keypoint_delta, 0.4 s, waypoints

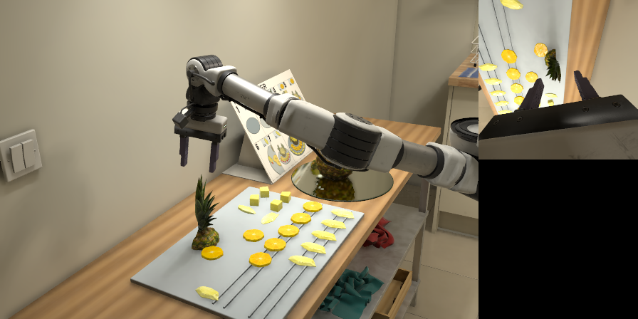R -116 481 1117, -14 99 4, -95 -14 28, 60. Base. Camera 718, -2 39 92, 100 4 0

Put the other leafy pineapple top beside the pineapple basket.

R496593500499501502498500496 B500500500
